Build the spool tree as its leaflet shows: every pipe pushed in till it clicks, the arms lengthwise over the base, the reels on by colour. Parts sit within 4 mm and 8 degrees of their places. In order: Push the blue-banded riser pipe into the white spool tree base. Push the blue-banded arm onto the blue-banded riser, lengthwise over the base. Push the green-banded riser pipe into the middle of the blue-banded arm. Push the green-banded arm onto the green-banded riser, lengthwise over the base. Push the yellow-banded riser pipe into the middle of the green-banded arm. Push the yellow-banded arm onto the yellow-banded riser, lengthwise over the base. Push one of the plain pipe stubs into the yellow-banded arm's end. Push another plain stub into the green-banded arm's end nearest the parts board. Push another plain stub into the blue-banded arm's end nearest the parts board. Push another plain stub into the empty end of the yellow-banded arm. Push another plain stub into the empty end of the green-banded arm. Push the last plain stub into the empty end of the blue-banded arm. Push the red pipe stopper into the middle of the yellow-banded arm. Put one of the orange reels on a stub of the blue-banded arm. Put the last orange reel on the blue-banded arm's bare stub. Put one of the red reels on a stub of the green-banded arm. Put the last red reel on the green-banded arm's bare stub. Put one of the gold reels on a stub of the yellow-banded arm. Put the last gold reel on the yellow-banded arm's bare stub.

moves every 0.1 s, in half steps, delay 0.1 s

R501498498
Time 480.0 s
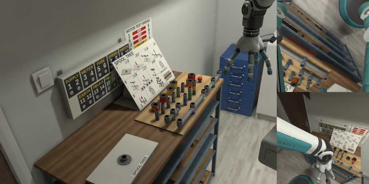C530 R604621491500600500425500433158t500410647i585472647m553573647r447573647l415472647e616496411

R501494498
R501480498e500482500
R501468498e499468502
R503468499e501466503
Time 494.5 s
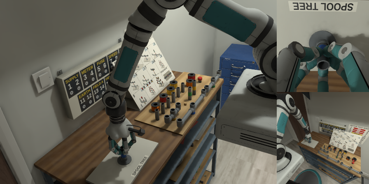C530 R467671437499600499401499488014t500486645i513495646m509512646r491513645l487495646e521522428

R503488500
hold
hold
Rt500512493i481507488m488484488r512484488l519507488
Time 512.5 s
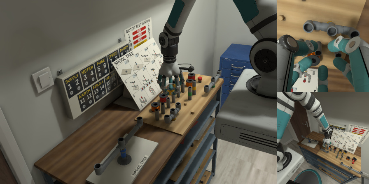C530 R528648513499600498402499479037t500473646i525492647m515522647r485521647l475492647e562504462

R571498584501496499500
R570498586501496499500
R568498584501496499500
R564498577503496500500
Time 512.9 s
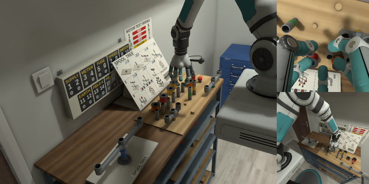C530 R544648532500600499403499476037t500473646i525492647m515522647r485521647l475492647e569509471

R557498567
R544498549
R529498531501500499500
R514498515
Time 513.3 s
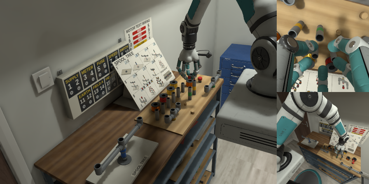C530 R554648544499600499403499475037t500473646i525492647m515522647r485521647l475492647e574512477

hold
hold
hold
hold
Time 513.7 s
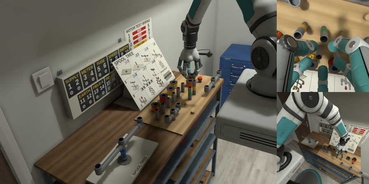C530 R554648545500600500403500475037t500473646i525492647m515522647r485521647l475492647e574512477

hold
R500498494
hold
hold
hold
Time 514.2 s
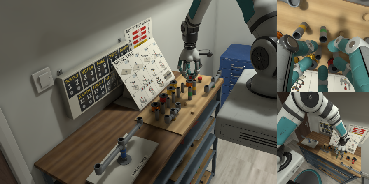C530 R554648544500600500403500475037t500473646i525492647m515522647r485521647l475492647e574512477

R500510497
R500526497
R502548496
R502564496
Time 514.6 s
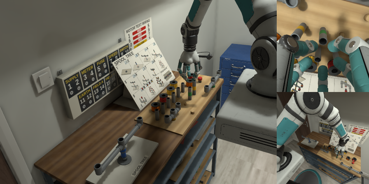C530 R554655544500600500403500475037t500473646i525492647m515522647r485521647l475492647e573515479

R503570494
R503566497
R503550497
R503532497
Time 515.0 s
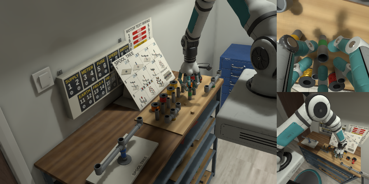C530 R554669544500600499403500475037t500473646i525492647m515522647r485521647l475492647e571524486

R501514499
hold
R500498497
hold
Rt500501500i498500500m499498500r501498500l502501500
Rt500505500i494501500m497495500r503496500l505502500
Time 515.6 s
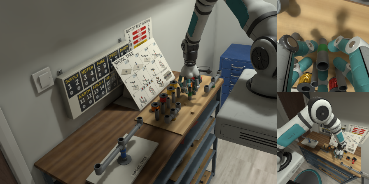C530 R554671544500600500403500475037t500473646i525492647m515522647r485521647l475492647e571525487

Rr503496500
Rt500505500i494502500m497495500r503496500l505502500
Rt500505500i494502500m496495500r503495500l505502500
Rt500505500i494502500m496495500r503496500l505501500
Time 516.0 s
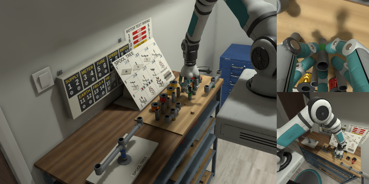C530 R554671544500600500403500475026t500479647i519493647m512517647r487517647l480494647e571525487

Rt500505500i494502500m496495500r504495500l505501500
Rt500505500i494502499m496495499r504495499l505501499
Rt500503500i498501499m499499499r502497499l501500499
Rt500506496i489504493m493490493r506491494l511504494
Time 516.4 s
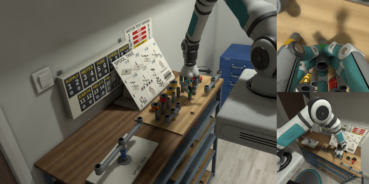C530 R554671544500600500403500475017t500484647i515495648m509513648r490513648l483494647e571525487

Rt500513491i479507486m487482486r512483487l520507487
Rt500518488i473509480m484477481r517478481l527509482
R501496499i474509481l526508482
R501484499r516479482
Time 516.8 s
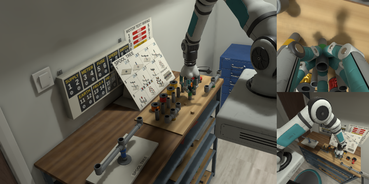C530 R554671544500600500403500475013t500485646i513495646m508512646r491512646l485495646e571525487

R500470497r515479482
R499454496l525508483
R496444490
R484442471
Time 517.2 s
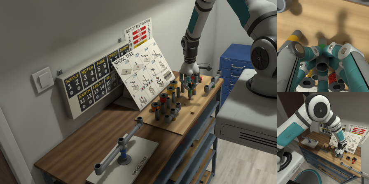C530 R554664543500600500403500475013t500485646i513495646m508512646r491512646l485495646e572519482

R469446450
R455456429500502500500
R447468415500504500500
R445476409
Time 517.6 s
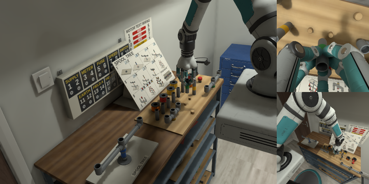C530 R546653531500600500403500476013t500485646i513495646m508512646r491512646l485495646e568509471

R445478409499504499500
R445478409i475511481l525507482
R445478409499504501500
R445480409
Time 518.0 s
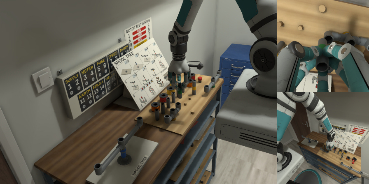C530 R533649511501600500402501478013t500485646i513495646m508512646r491512646l485495646e563502459

R445480409499504501500
R445478409499504501500
R445478409499504501500
R443478411499504501500
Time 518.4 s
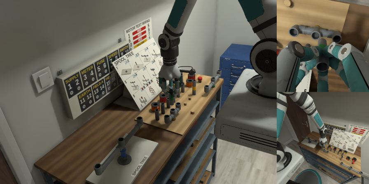C530 R520644491500600501402500482013t500485646i513495646m508512646r491512646l485495646e560497448

R445478412499504501500
R445480412497504500500
R440480413499504501500
R433480417499504501500
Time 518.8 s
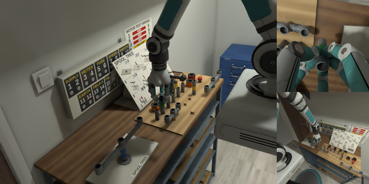C530 R506640469500600501401500485013t500485646i513495646m508512646r491512646l485495646e557495437

R430480423m486478482r514479482l524508483
R426482427499502501500
R421486431499504501500
R417486435
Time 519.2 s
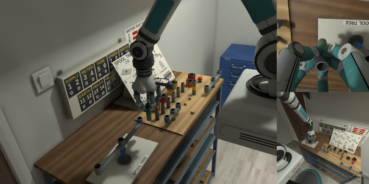C530 R491636454500600501401500487013t500485646i513495646m508511646r491512646l485495646e551496430

R417486438499502501500
R422488444499502501500
R431490453499502501500
R447492467499502501500
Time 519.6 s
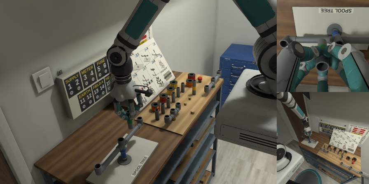C530 R473634441500600500401500489013t500485646i513495646m508511646r491512646l485495646e543500425

R468494481
R486496491m486478482r514479483l525506483
hold
hold
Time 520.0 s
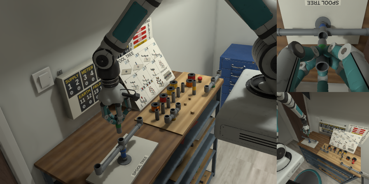C530 R466633437500600500401500490013t500485646i513495646m508511646r491512646l485495646e541501424

hold
Rl524508483
R504496502
R506496503
R506498503
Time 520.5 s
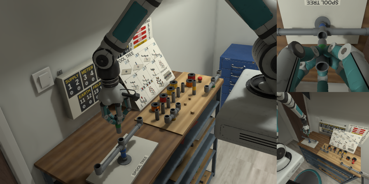C530 R467633437500600500401500490013t500485646i513495646m508511646r491512646l485494646e541501424

hold
hold
hold
R504512502
R506528500497500500500
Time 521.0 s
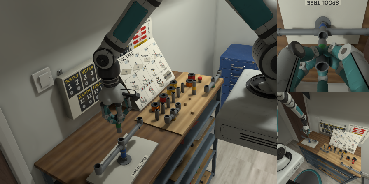C530 R467635437500600500401500490013t500485646i513495646m508511646r491512646l485495646e540502424

R504536499
R503534500
R503528500
R503518500
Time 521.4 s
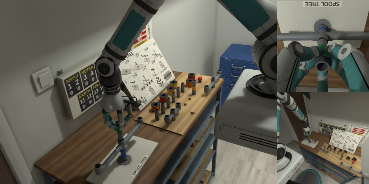C530 R467642437500600499401500490013t500485646i513495646m509511646r491512646l485495646e536505425

R503508500
hold
R504498502
hold
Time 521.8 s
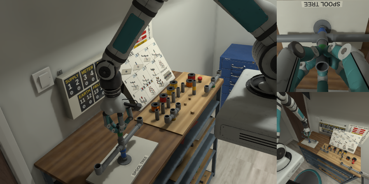C530 R467643437500600499401500490013t500485646i513495646m508511646r491512646l485495646e535506425

R504500502r515480483l524509483
R503510500
R503522500
R503528500
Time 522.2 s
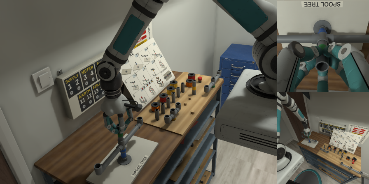C530 R467646437500600499401500490013t500485646i513495646m509511646r491512646l485496646e534507426

R503524500l525506483
R506522500
Ri474509482m484479482r515479483l525507483
R506514500
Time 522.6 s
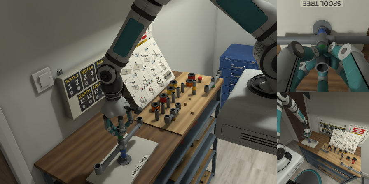C530 R467647437499600499401499490013t500485645i513495646m508511646r491512646l485496646e533508426

R506504500
R504496502
R504490502
R504488502
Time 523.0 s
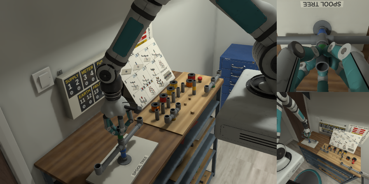C530 R467646437500600499401500490013t500485646i513495647m508512646r491512646l485496646e534507426

Rt500515491i476509483m486480484r514481485l523506485
Rt500517489i474509481m485478482r515479482l525507483
hold
Rt500513492i480507486m488483487r512483487l520506487
Rt500504497i493503496m496494496r504494496l507502496
Rt500499500i501500500m500501500r500501500l499500500
hold
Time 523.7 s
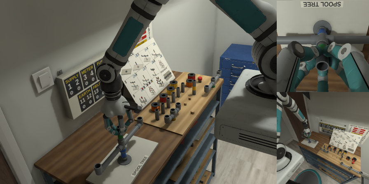C530 R467646437500600499401500490015t500484646i514495647m508512647r491513646l484495646e534507426

Rt500499500m500500499r500500499
Ri500500499m500500499r500500499l500500499
Rt500497499i502499499m501501499r498501499l498499499
Rm501501499
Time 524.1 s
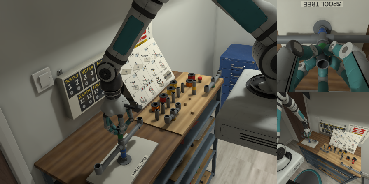C530 R467645437500600499401500490020t500482645i516494647m509515646r489514646l482495646e534507426

Rt500499500r499501500l498499500
Rl500500501
Ri502500501m502501501r500501501l500500501
Rt500499501i502500501
Ri502500500l500499500
Rm501501500r500501500
hold
R504496502t500498500i502500500m501502500r499501500l498499500
R504484502t500495500i505499500m503504500r497504500l495499500
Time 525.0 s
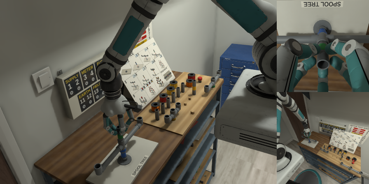C530 R467645437500600499401500490024t500480646i519493647m512516647r489516647l481494646e534507426

R503468500t500492500i508498500m505507500r495507500l492498500
R504454502t500492500i507498500r495507500l492498500
R510450507t500495500i505498500
R523462522r498502500
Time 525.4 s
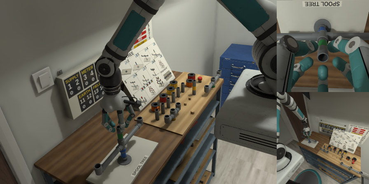C530 R468637438500600499401500490041t500471646i527491646m516523646r483523647l473492646e539502425

R538480538m501501500
R553496557
R567504571
R574508579
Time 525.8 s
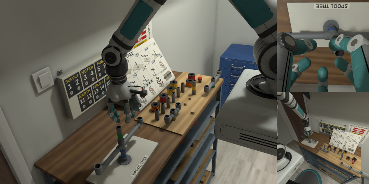C530 R476635447500600499401500490043t500471646i528491646m517524647r483524647l472491646e546499429

R574510579501502501500
R576510577
R576510577501502499500
R574510579
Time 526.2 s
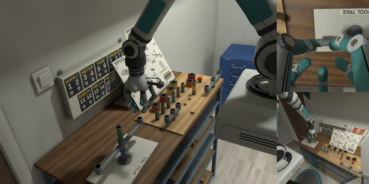C530 R492637465499600499400499491043t500471646i528491646m517524647r483524647l472491646e552497437

R574510579
R577510579
R577510579
R574510579501502499500
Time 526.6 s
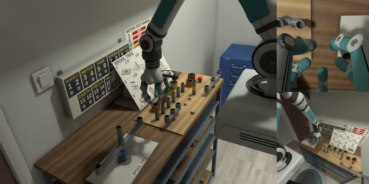C530 R509640482499600499400499491043t500471646i528491646m517524647r483524647l472491646e558497445

R574510579
R574510579
R574510579
R576510577501502499500
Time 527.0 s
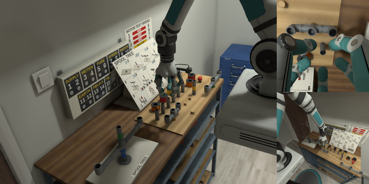C530 R524642500500600499400499492043t500471646i528491646m517524647r483524647l472491646e563499454

R574510579
R574510579
R574510579
R576510577503502500500
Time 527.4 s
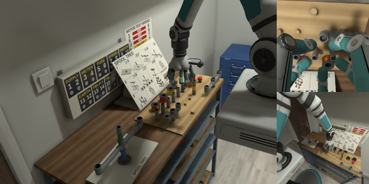C530 R543645519500600499400500493043t500471646i528491646m517524647r483524647l472491646e570502463

R574510576
R573510577501502499500
R573510577
R573510577
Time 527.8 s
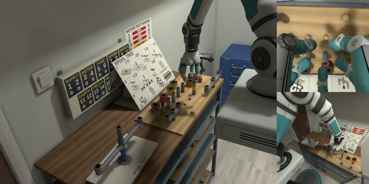C530 R557648535500600499400500494043t500471646i528491646m517524647r483524647l472491646e577508473

R574508576
R574508576
R574510576501502499500
R573510577
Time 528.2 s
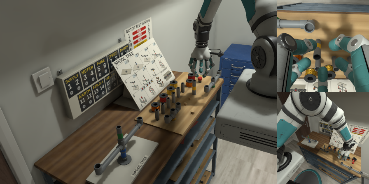C530 R575651554500600499400500495043t500471646i528491646m517524647r483524647l472491646e584516483

R571510576
R566508570
R559506560
R543504542
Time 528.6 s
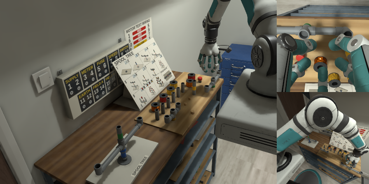C530 R590653570500600499400500495043t500471646i528491646m517524647r483524647l472491646e591527491

R528502526
R514500512
hold
hold
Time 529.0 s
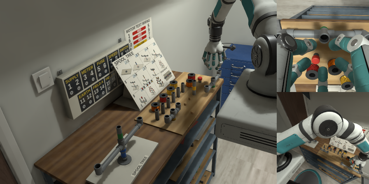C530 R593654574500600499400500495043t500471646i528491646m517524647r483524647l472491646e593530492

hold
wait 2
R499496496
R497496494
hold
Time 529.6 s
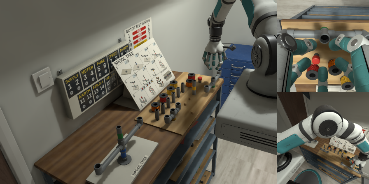C530 R593653574500600500400500495043t500471646i528491646m517524647r483524647l472491646e593530492

hold
R500498497
hold
R500502497
R502512496
R503526494501502501500
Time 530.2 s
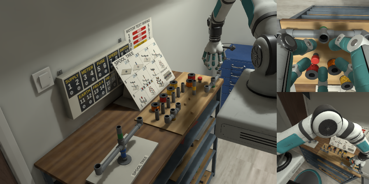C530 R593654574500600500400500495043t500471646i528491646m517524647r483524647l472491646e593530493

R503544494
R503556494500502500500
R502560496
R502554496
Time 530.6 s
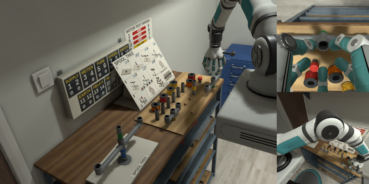C530 R593665573500600499400500496043t500471646i528491646m517524647r483524647l472491646e593537496

R502540496
R502524496
hold
hold
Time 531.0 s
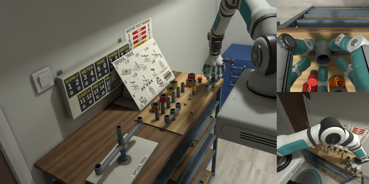C530 R594673573500600499400500496043t500471646i528491646m517524647r483524647l472491646e593541498

hold
R501498499
Rt500502500i498501500m498498500r502498500l502500500
R500498497t500505500i496502500m497496500r503496500l504501500
Ri496502500l504501500
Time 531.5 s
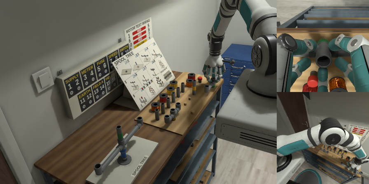C530 R594673573500600500400500497039t500473646i526491647m516522647r484522647l473491646e593542498

Rt500505500i495501500m497496500r503496500l504501500
Rt500505500i495501500m497496500r503496500l505501500
Rt500505500i495501500m497496500r503496500l504501500
Rt500505500i495502500m497496500r503496500l505502500
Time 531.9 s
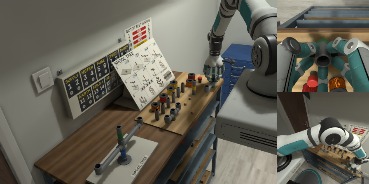C530 R594673573500600500400500497027t500479647i521493647m513518647r487518647l478493647e593541498

Rt500505500i495502500m497496500r503496500l505502500
Rt500501500i495502500m500499500r500499500l505502500
Rt500499500i500500499l505502500
Rt500507497i491503495m494492495r506492495l507502496
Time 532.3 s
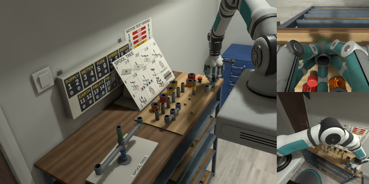C530 R594673573500600500400500497025t500480647i519494647m512517647r487517648l482494648e593541498

Rt500514493i482506489m488483489r513483489l516505490
Rt500518490i475508485m484479485r516479485l522507485
Rt500514492i480506488m487483488r513483488l518506488
R501492499l517506489
R501478499
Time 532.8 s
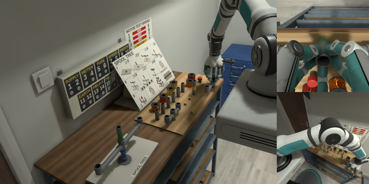C530 R594673573500600500400500497021t500482646i518495647m512515647r489515647l483494646e593541498

R500462497l517506490
R497448494
R489442486t500515492i479506487m486482487l518506489
R474440470t500516491i476507485m485480485r515481486l520507487
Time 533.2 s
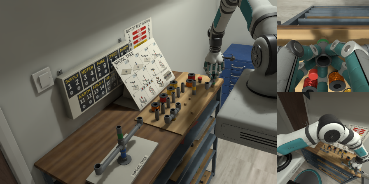C530 R593663572500600500400500497021t500482646i518495647m511515647r489515647l483494646e592534494

R458446449t500518489i474507483m483478483r517479483l523508485
R440458433t500519488i473508482m483478482r517478482l524508484
R430468423
R427474420t500519489
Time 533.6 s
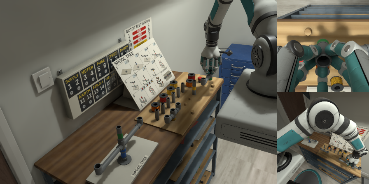C530 R582655561500600500400500497021t500483646i518495646m511515647r489515646l484495646e586520486

R430474420500498500500
R430474420
R429474419499498501500
R427476420
